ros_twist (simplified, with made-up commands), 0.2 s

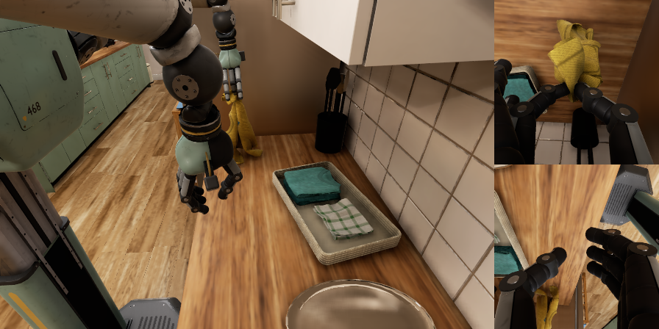R 455 -143 1206, -3 15 -99, -96 -28 -2, 23, tips 0 -21 145, 23 19 147, 0 19 146, -23 19 146. L 493 460 1214, 8 -2 -100, 2 100 -1, 1, tips 0 5 145, 23 -78 145, 0 -13 146, -23 -78 145. Base. Camera 524 -529 1524, 0 84 -55, 100 -3 -4

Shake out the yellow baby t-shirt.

right_twist: {linear: {x: -0.007, y: -0.003, z: -0.015}, angular: {x: 0.27, y: 0.02, z: -0.08}}
right_gripper: {position: 0.023}
right_thumb: {thumb_x: 0.000, thumb_y: 0.000, thumb_z: 0.000}
right_index: {index_x: 0.000, index_y: 0.000, index_z: 0.000}
right_middle: {middle_x: 0.000, middle_y: 0.000, middle_z: 0.000}
right_ring: {ring_x: 0.000, ring_y: 0.000, ring_z: 0.000}
left_twist: {linear: {x: -0.032, y: -0.046, z: 0.141}, angular: {x: 0.02, y: -0.18, z: -0.42}}
left_gripper: {position: 0.000}
left_thumb: {thumb_x: 0.000, thumb_y: 0.000, thumb_z: 0.000}
left_index: {index_x: 0.000, index_y: 0.000, index_z: 0.000}
left_middle: {middle_x: 0.000, middle_y: 0.000, middle_z: 0.000}
left_ring: {ring_x: 0.000, ring_y: 0.000, ring_z: 0.000}
cmd_vel: {linear: {x: 0.000, y: 0.000}, angular: {z: 0.00}}
